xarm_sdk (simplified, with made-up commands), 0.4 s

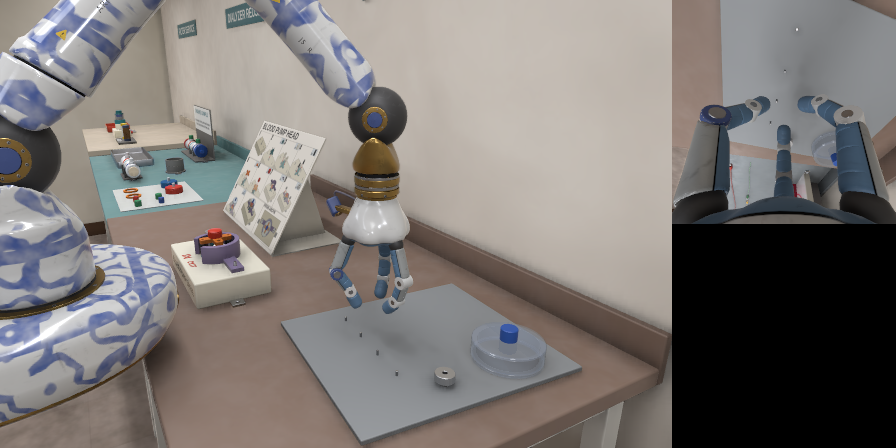R 476 -128 87, -1 0 -100, 95 -31 -1, 37, tips 0 -27 147, 23 13 147, -23 13 147. Base. Camera 135 -679 411, 43 85 -31, 89 -46 -2
arm.set_servo_cartesian([476.0, -127.6, 87.2, -179.5, 0.3, 72.1])
arm.set_gripper_position(221)
arm.move_thumb(0.0, -26.6, 146.5)
arm.move_index(23.1, 13.3, 146.7)
arm.move_middle(-22.7, 13.0, 146.5)
base.move(0.0, 0.0, 0.0)

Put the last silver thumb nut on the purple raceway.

arm.set_servo_cartesian([502.0, -221.1, 75.2, -179.9, 0.2, 88.8])
arm.move_thumb(0.0, -25.8, 146.5)
arm.move_index(22.3, 12.7, 146.7)
arm.move_middle(-22.5, 13.0, 146.4)
